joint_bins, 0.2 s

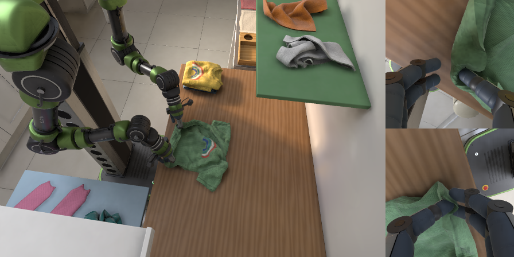R joints -11 -35 138 -17 -66 -149, 310 -203 857, 3 4 -100, -96 29 -2, 0, tips 0 -3 141, 12 8 145, -12 7 145. L joints -38 -17 125 13 -70 160, 324 -3 842, 0 0 -100, 53 -85 0, 23, tips 0 21 146, 12 -19 147, -12 -19 147. Torso joints 626. Base. Camera 481 -572 1766, -7 51 -86, 99 14 0

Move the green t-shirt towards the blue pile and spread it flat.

128 128 128 128 128 128 0 128 128 128 128 128 128 128 128 128 128 128 128 128 127 128 63 128 131 128 128 125 128 128 125 128 128 128 128 128
